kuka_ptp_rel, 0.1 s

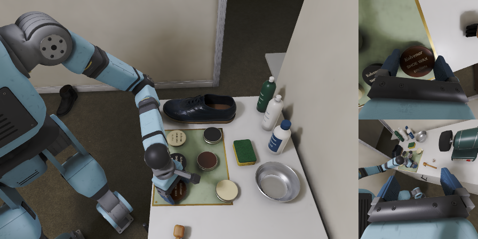R joints 50 20 -30 110 -99 79 4, 564 -48 421, 13 88 -47, 89 -31 -34, 94. L joints -2 38 -18 121 -156 89 41, 451 347 29, 31 6 -95, 18 -98 0, 77. Torso joints 404. Camera 718 160 781, -49 42 -77, 70 71 -6

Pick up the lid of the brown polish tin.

R: PTP_REL {A1 0.13, A2 -0.10, A3 -0.08, A4 -0.08, A5 -0.06, A6 0.03, A7 0.09}
L: PTP_REL {A1 0.95, A2 2.60, A3 0.23, A4 0.94, A5 2.07, A6 1.11, A7 4.24}
L: GRIP(66.0)
